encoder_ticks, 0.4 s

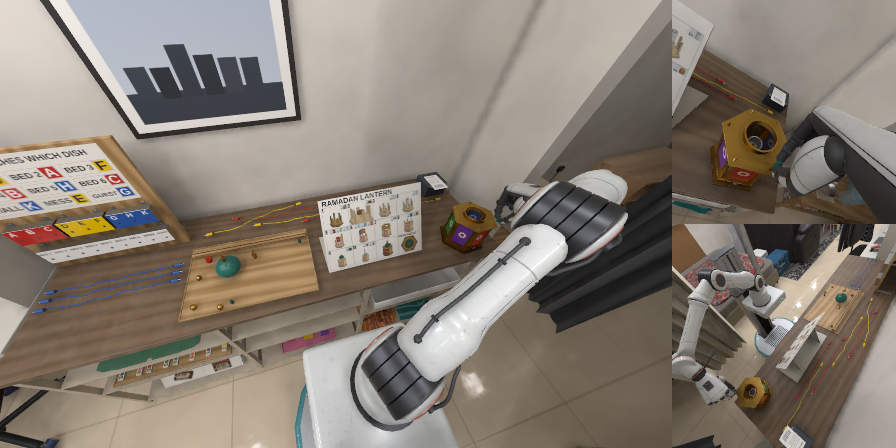R joints 70 44 68 26 64 -99, 431 -634 973, 5 0 -100, 98 -18 4, 0, tips 22 50 176, 24 79 178, 9 64 89, -14 61 79, -31 60 72. Torso joints 531. Base. Head -15 48. Camera 17 133 1597, 65 -17 -74, -26 -97 0
2849,2549,2825,2342,2773,920,0,22,50,176,24,79,178,9,64,89,-14,61,79,-31,60,72,531,0,0,2048,1878,2593

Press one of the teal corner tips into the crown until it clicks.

2855,2551,2844,2386,2756,886,0,24,64,172,26,64,173,9,63,90,-15,61,79,-31,59,72,531,0,0,2048,1878,2593
